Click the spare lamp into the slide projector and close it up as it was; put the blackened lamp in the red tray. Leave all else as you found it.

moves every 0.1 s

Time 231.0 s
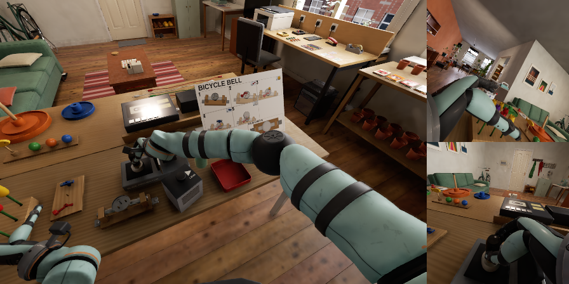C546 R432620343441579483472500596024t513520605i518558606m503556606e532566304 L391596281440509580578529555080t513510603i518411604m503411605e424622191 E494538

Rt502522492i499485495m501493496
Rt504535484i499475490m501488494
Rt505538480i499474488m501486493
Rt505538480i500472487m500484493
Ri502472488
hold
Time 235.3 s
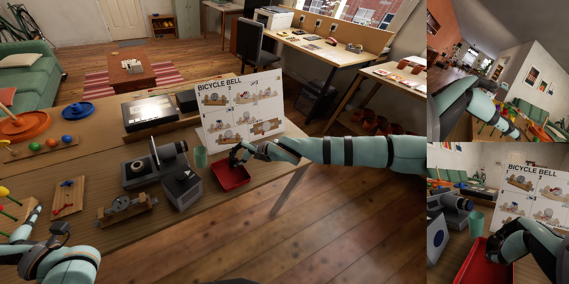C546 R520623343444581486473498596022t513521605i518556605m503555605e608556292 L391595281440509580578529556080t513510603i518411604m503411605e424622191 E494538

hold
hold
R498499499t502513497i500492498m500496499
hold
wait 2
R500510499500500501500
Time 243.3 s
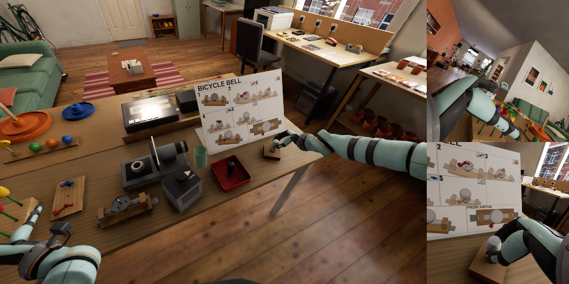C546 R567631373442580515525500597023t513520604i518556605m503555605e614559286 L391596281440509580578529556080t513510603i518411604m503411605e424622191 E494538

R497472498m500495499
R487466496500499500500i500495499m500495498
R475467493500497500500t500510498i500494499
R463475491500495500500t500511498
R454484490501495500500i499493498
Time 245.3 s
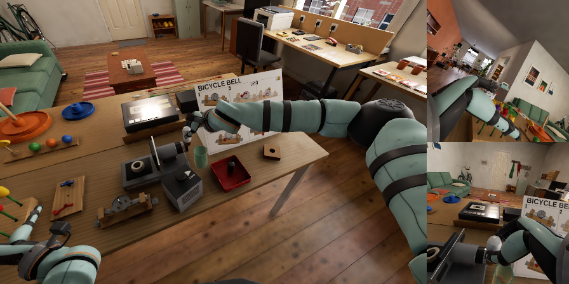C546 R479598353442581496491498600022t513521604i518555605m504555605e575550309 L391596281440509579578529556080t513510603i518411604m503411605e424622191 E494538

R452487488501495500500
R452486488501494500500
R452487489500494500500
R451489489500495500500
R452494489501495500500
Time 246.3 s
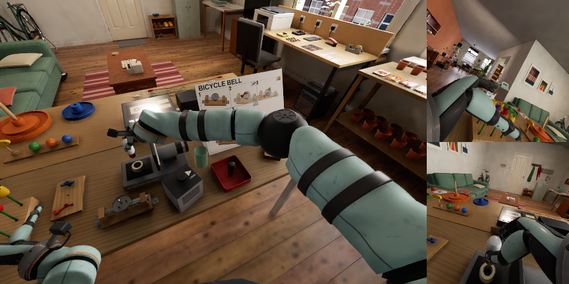C546 R431605342445582486473498596022t513521604i518555605m504555605e533557306 L391596281440509580578529556080t513510603i518411604m503411605e425622191 E494538

R500529499
R502515499
hold
hold
R501499500
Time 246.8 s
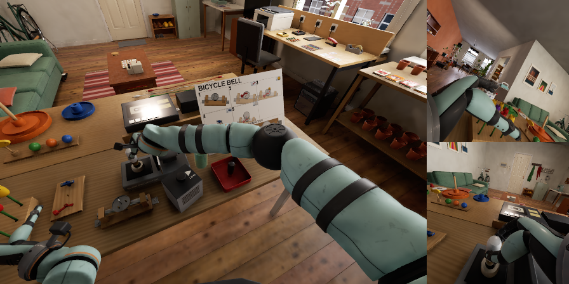C546 R431613342445582487473497596022t513521604i518555605m504555605e532562305 L391596281440509580578529556080t513510603i518411604m503411605e424622191 E494538

hold
hold
hold
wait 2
R503497498
hold
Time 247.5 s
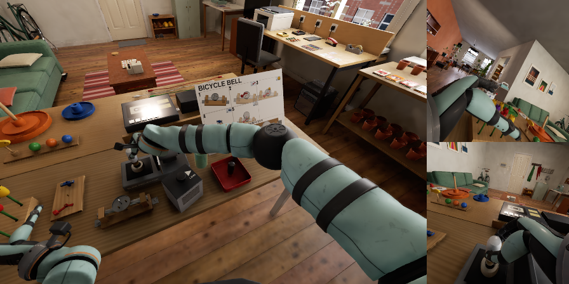C546 R431613342445582487473497596022t513521604i518555605m504555605e532562305 L391596281440509580578529556080t513510603i518411604m503411605e424622191 E494538

hold
hold
R502504500499500499500t501520494i499489497m500492497
R502510500t503530488i499482493m500488495
R502512500t503531487i499481493m500487495
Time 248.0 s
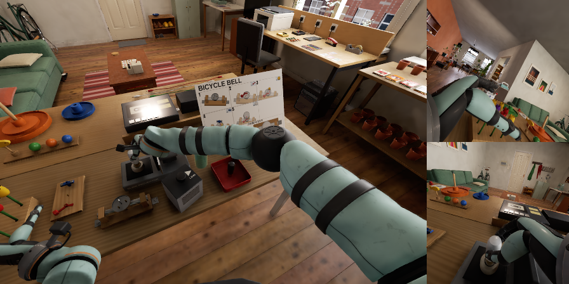C546 R431617343445583486473498596020t513522604i517555605m503555605e531563305 L391596281440509580578529555080t513510603i518411604m503411605e424622191 E494538

R502512499t503532486i499480492m500486494
R501511498
R501510499m501486494
R502512499
R501515498m502487495
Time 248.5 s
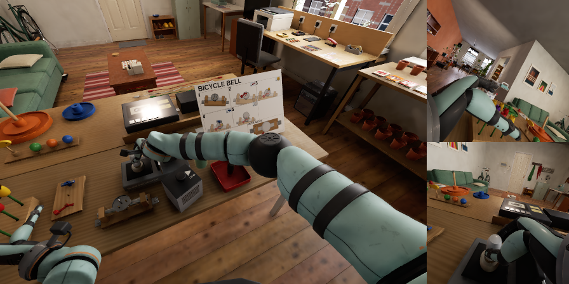C546 R431621344445582487473497596020t517523604i515556605m503555605e530567304 L391596282440509580578529556080t513510603i518411604m503411605e424622192 E494538

R501515499
hold
hold
hold
R501503499
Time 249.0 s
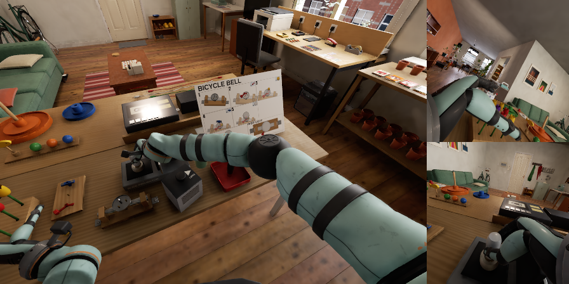C546 R431622344445582487472497596020t519523604i515556605m504555605e530568304 L391596282440509580578529556080t513510603i518411604m503411605e424622192 E494538

R501497499
R500495499
R501495498
hold
Rt500531486
hold
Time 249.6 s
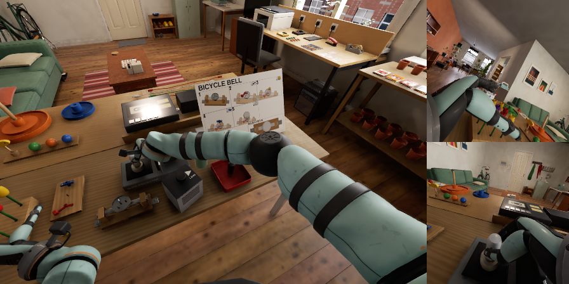C546 R432621342446583486473498596020t517523604i515556605m504555606e531566303 L392596281440509580578529555080t513510603i518411604m503411605e425622190 E494538

R502496499
hold
R502497499
R502499499t500524491i502484495m500490496
Rt500509498i501494499m500497499
Rt500499500i500501500m500501500
Ri499501500m500502500
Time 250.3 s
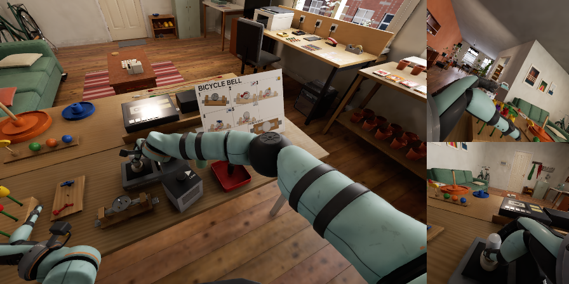C546 R431621343445583486473498596023t518521604i515558605m503556606e530566304 L391596281440509580578529556080t513510603i518411604m503411605e424622191 E494538

Rt499499500i499502500m500502500
Rt499498500i499502500m500503500
Rt499494500i500506500m500507500
Rt497492500i501508500m500508500
Rt496494500i501505500
Rt496498500i502501500
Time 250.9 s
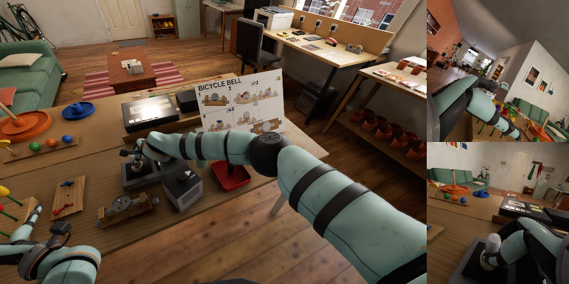C546 R432621343445583486473498596038t515514604i515565605m503564606e530566304 L391596281440509580578529556080t513510603i518411604m503411605e424622191 E494538

Ri502499500
hold
Ri501500500
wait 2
R501484499t500494500i500506500m500505499
R502469499t500489500i500511500m500511499
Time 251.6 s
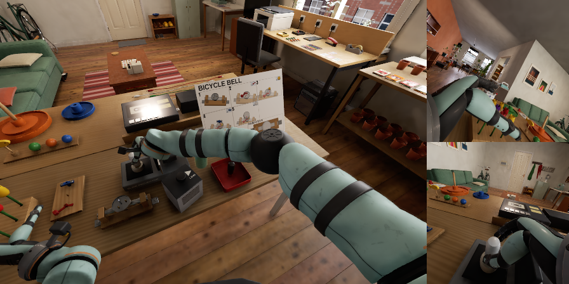C546 R432616343445583486473498596043t513512604i517567605m503567605e531565304 L391596281440509580578529555080t513510603i518411604m503411605e424622191 E494538

R509462501t500488500i500512500m500512500
R518461503499500501500
R532472507499500502500
R545487510499499503500
R550496512498499503500
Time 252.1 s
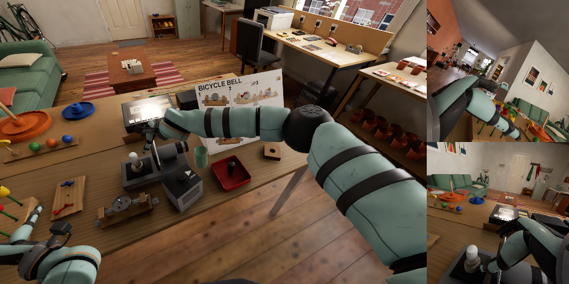C546 R447603347443581485473498596063t513502604i517577605m503578606e546555310 L391596281440509580578529555080t513510603i518411604m503411605e424622191 E494538

R552501512498500503500
R551503512498500503500
R551503512498499503500
R551502512499499503500
R551502512499500503500
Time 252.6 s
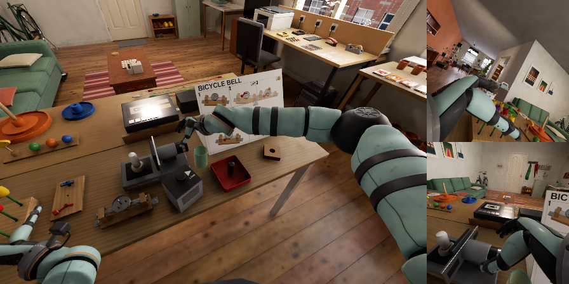C546 R472604354439577483472499596064t513501604i517577605m503578606e572556310 L391596281440509580578529555080t513510603i518411604m503411605e424622191 E494538

R550502512498500503500
R549504511498500503500
R543511510499500503500
R535520508499500502500
R520524504
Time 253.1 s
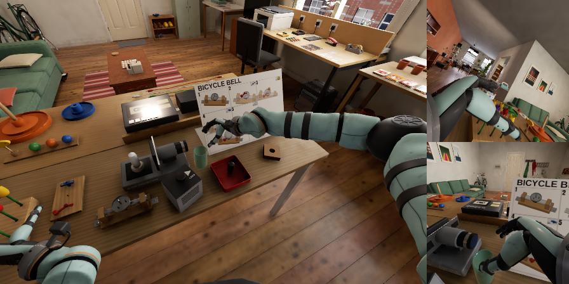C546 R496610360434573481473500596064t513501604i517577605m503578606e588556305 L391596281440509580578529555080t513510603i518411604m503411605e424622191 E494538

R508524501
R501515500
R499504499
hold
hold
hold
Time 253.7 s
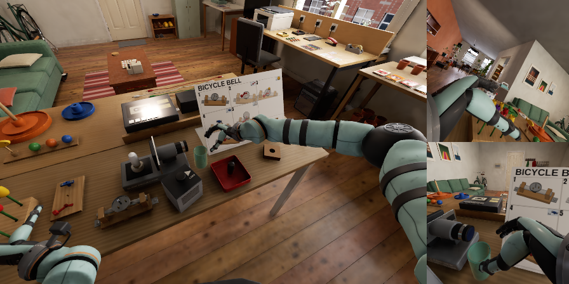C546 R498617361434573481473500596064t513501604i517577605m503578606e588561304 L391596281440509580578529556080t513510603i518411604m503411605e424622191 E494538

hold
hold
R499499498
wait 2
R500498499
hold
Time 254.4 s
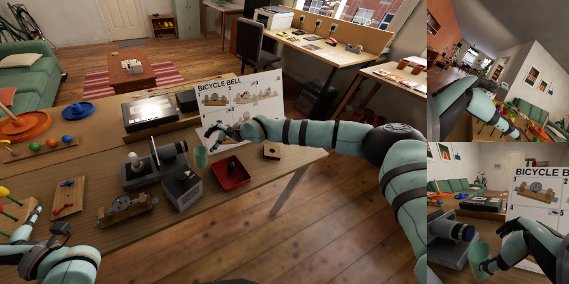C546 R497618361435573481473500596064t513501604i517577605m503578606e588561304 L391596281440509580578529556080t513510603i518411604m503411605e424622191 E494538

R499499499
R494507497
R489515495
R486519494
R485521494
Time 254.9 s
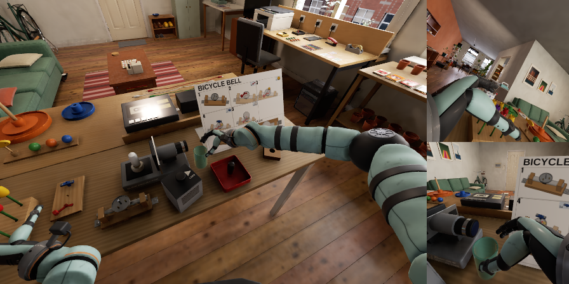C546 R492625359435573481473501596064t513501604i517577605m503578606e584565305 L391596281440509580578529555080t513510603i518411604m503411605e424622191 E494538

R487520494
R489515495501500501500
R494508496
hold
hold
R500498499t500504500i500498500m500498500
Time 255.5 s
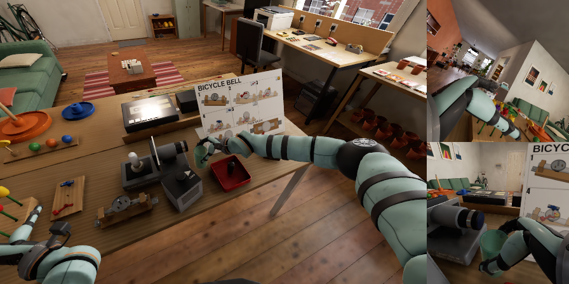C546 R489631358434573481472500596064t513501604i517577605m503578606e580571305 L391596281440509580578529556080t513510603i518411604m503411605e424622191 E494538

Rt500506500i500495500m500495500
Rt500506500
Rt500506500i500495500m500495500
Rt500505500i500495500m500495500
Rt499500500i500495500m500495500
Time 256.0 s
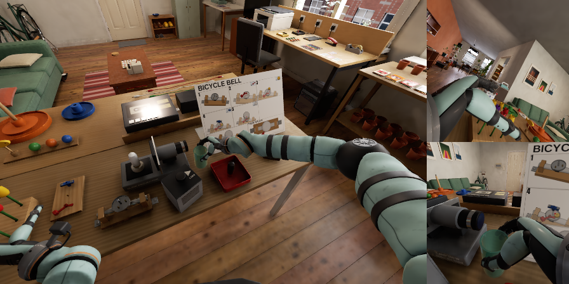C546 R489631358434573481473500596050t513508604i517571605m503571606e580571305 L391596281440509580578529556080t513510603i518411604m503411605e424622191 E494538

Rt500499500i501500500m500498500
Rt500507500i500497500
Rt501515499i500494500m500498499
Rt501519498i500490499m500496499
Ri500490499m500495499
Rt501517498i500488499m500493499
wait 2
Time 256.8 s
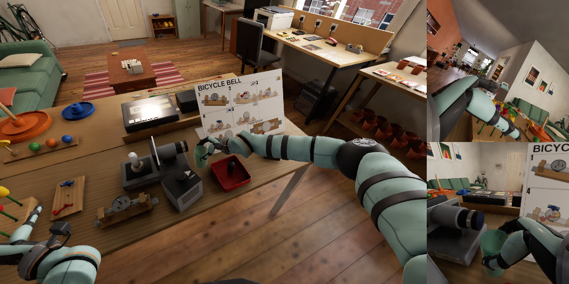C546 R489631358434573481473500596048t513510605i518570605m503571605e580571305 L391596281440509580578529555080t513510603i518411604m503411605e424622191 E494538

R500483499i499489499
R500466499
R500454498
R500446497
R500443498
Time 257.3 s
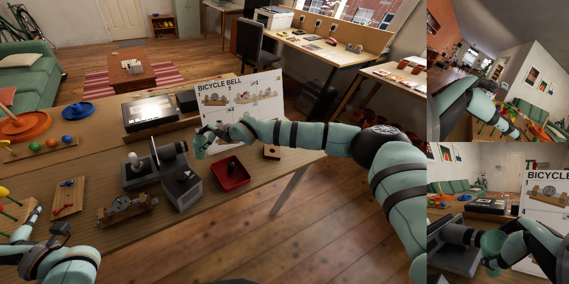C546 R489613358434573482473499596047t513510605i518569605m503570605e584561305 L391596281440509580578529556080t513510603i518411604m503411605e424622191 E494538

R499444498
R492446499500499500500
R483450501
R468464502
R455479503
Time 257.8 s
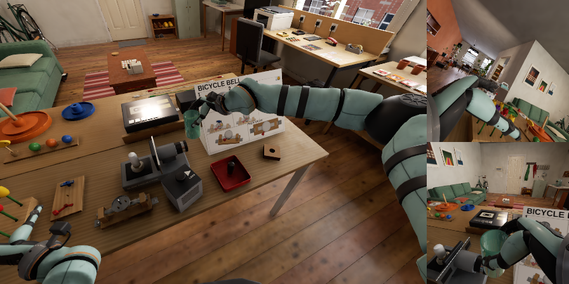C546 R483588358434573481472499596047t513510605i518569605m503570605e580546308 L391596281440509580578529556080t513510603i518411604m503411605e424622191 E494538

R448492502
R446500499
R447503493
R449504486
R452504478
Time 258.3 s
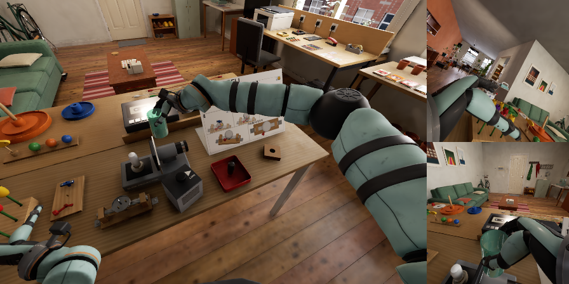C546 R455586357435573480472500596047t513510605i518569605m503570605e555547311 L391596281440509579578529556080t513510603i518411604m503411605e424622190 E494538

R454504473
R458506471
R463509473
R477515482
R491519491
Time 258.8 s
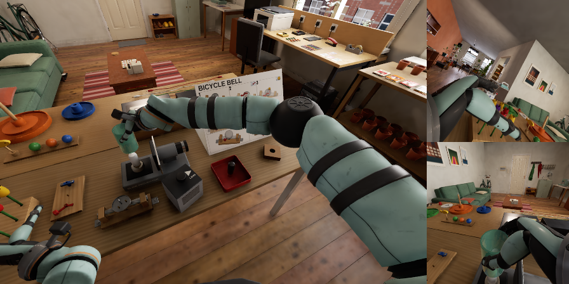C546 R432592343435573481472500596047t513510605i518569605m503570605e538550308 L391596281440509580578529556080t513510603i518411604m503411605e425622191 E494538

R498513496
R501504498
hold
R501498499
hold
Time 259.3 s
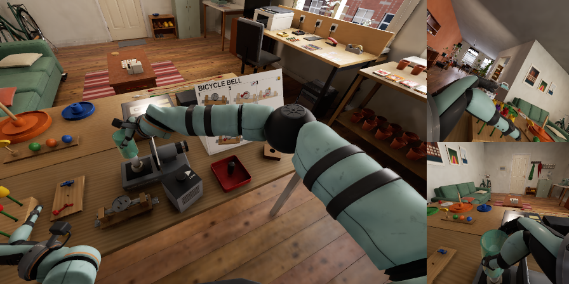C546 R430596343434573481472500596047t513510605i518569605m503570605e537553308 L391596281440509580578529556080t513510603i518411604m503411605e424622191 E494538

hold
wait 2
R502498499t500517497m501494499
R503498499
R503498499
hold
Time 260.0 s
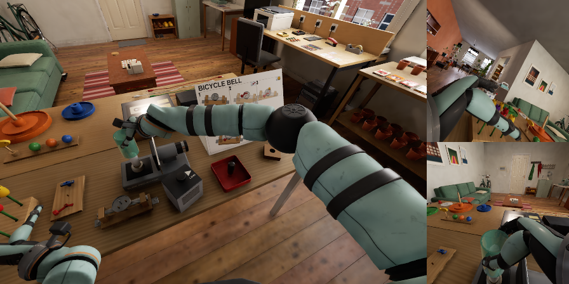C546 R431596343434573481472500596047t512510604i518569605m503570605e537553308 L391596281440509580578529556080t513510603i518411604m503411605e424622191 E494538

hold
R501509497500500498500
R500521497500500497500
R500529498500500498500
R501533498
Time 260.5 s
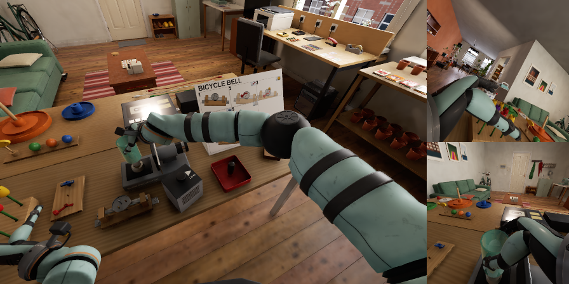C546 R431605342437575481472501596047t512510604i518569605m504570605e535557307 L391596281440509580578529556080t513510603i518411604m503411605e424622191 E494538

R502528499
R501520499
R501515499
R501513499t501513499i500492500m500495500
R501507498t500504500i500497500m500498500
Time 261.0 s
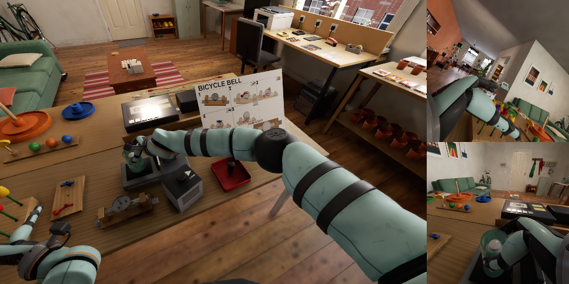C546 R431617342437575481472501596048t512510604i518569605m503571605e533565305 L391596281440509580578529556080t513510603i518411604m503411605e424622191 E494538

Rt500499500i500501500m500501500
R502499499t500499500i500501500m500501500
Rt500498500i500502500m500502500
Rt500498500i500502500m500503500
Rt500494500i500506500m500506500
Rt500493500i500506500
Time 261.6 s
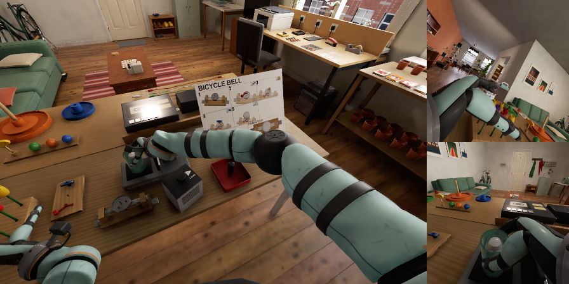C546 R431618342437575481472501596054t512507604i518572606m503573606e533566305 L391596281440509580578529555080t513510603i518411604m503411605e424622191 E494538

Rt500495500
hold
hold
hold
R501484499
R502471499t500503500i500498500m500498500
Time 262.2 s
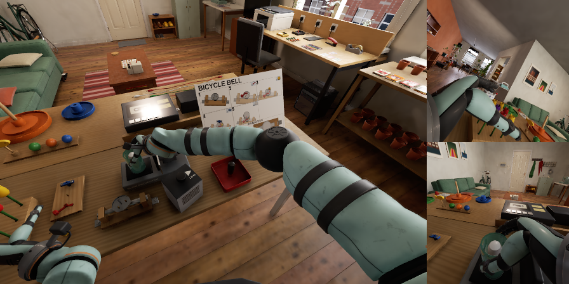C546 R431614342437575481472500596064t512501604i518578606m503578606e534564305 L391596281440509580578529555080t513510603i518411604m503411605e424622191 E494538

R510468496500498500500t500509500i500493500m500492500
R520470493500496500500t500504500i500499500m500495500
R533481490500494500500t500506500i500497500m500499499
R544491486500492500500t500501500m500498500
R549497484500491500500t500504500i500496500m500495500
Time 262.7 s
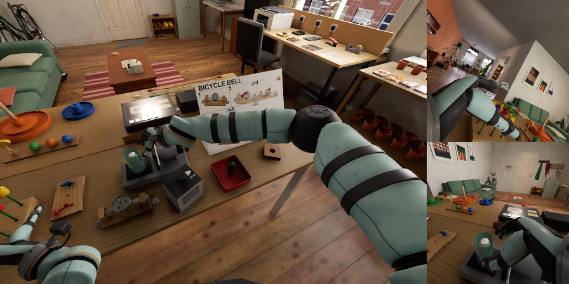C546 R444604338438575477464500593053t512508604i518573606m503573605e550555311 L391596281440509580578529555080t513510603i518411604m503411605e424622191 E494538

R549498484500490500500t500504500i500496500m500495500
R549498484499490500500i500496500m500495500
R550498484499490500500i500496500
R549498484500490499500t500503500i500498500
R547498484500490499500t501510499i499494499m500496499
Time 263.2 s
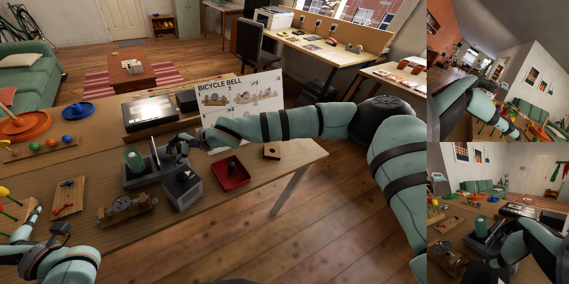C546 R473603330444576466447499585042t512512604i518568606m504566605e576549309 L391596281440509580578529555080t513510603i518411604m503411605e424622191 E494538

R539499486499492500500t500502500i500498500m500499500
R528499490499494500500t500498500m500501500
R515499494
R505499496i500501500
hold
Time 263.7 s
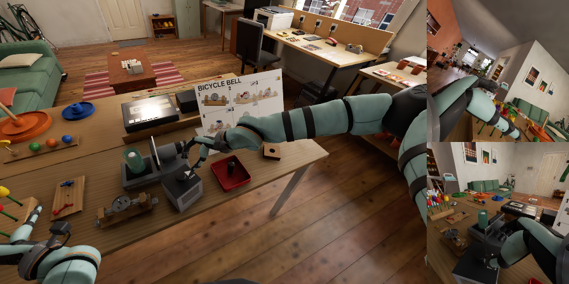C546 R483603326447575461441500581042t512512604i518566605m503567605e585541306 L391596281440509580578529555080t513510603i518411604m503411605e424622191 E494538

hold
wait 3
R499499499
hold
R499499498
hold
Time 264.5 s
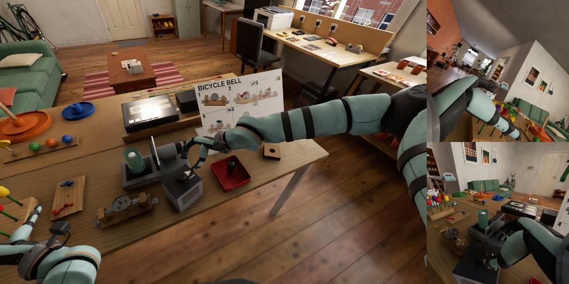C546 R483603326447575461441500581042t512512604i518567605m503567605e585541306 L391596281440509580578529556080t513510603i518411604m503411605e424622191 E494538

hold
R496507496
R492516493
R489521491
R488522491
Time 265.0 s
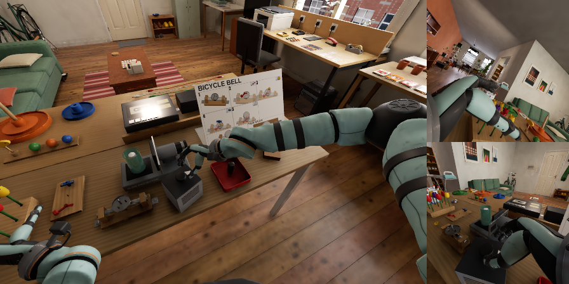C546 R479611324447575461441500581042t512512604i518567605m503567605e583549307 L391596281440509580578529555080t513510603i518411604m503411605e424622191 E494538

R489519491
R492515492
R496508495
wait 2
Rt500503500i500497500m500498500
Rt500505500i500495500m500495500
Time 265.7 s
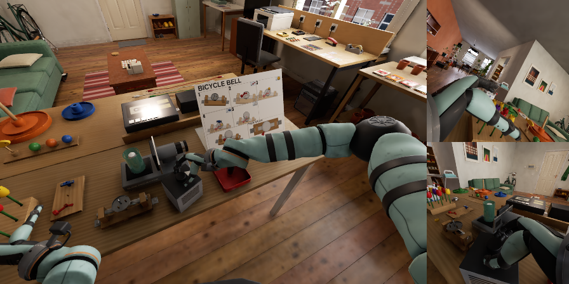C546 R476617321447575461441500581042t512512604i518566605m504567605e581559307 L391596281440509580578529556080t513510603i518411604m503411605e424622191 E494538

Rt500505500i500495500
Rt500505500i500495500m500495500
Rt500504500i500495500m500495500
Rt500504500i500495500m500495500
Rt500504500i500497500m500495500
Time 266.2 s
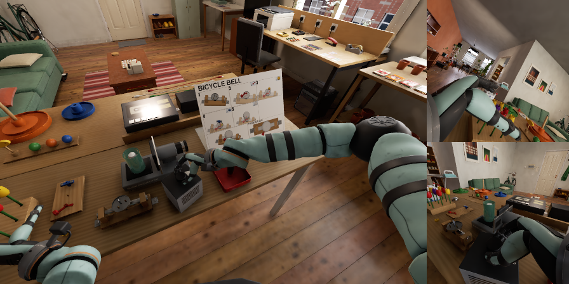C546 R476617321447575461441500581029t513518604i518560606m504561605e581559307 L391596281440509580578529555080t513510603i518411604m503411605e424622191 E494538

Rt500501500i500499500m500495500
Rt500499500m500495500
Rt500504499i500496499m500500499
Rt501509498i500494498m500499499
Rt501514497i500492498m500499499
R500499499m500497499
hold
